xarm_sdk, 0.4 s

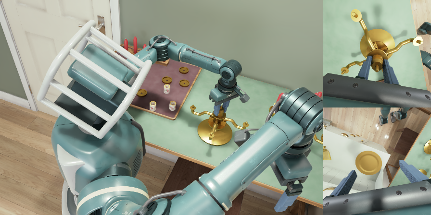R 372 -305 473, 0 0 -100, 0 100 0, 110. L 506 206 136, 0 2 -100, -95 -32 -1, 29. Base. Camera 58 -603 1040, 17 68 -71, 98 -20 4
right.set_servo_cartesian([371.7, -304.6, 472.7, 180.0, 0.0, -180.0])
right.set_gripper_position(850)
left.set_servo_cartesian([505.7, 206.0, 136.2, -179.6, 0.8, -71.6])
left.set_gripper_position(227)
base.move(0.0, 0.0, 0.0)

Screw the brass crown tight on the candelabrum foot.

left.set_servo_cartesian([505.7, 206.0, 136.2, -180.4, 0.8, -118.3])
left.set_gripper_position(0)
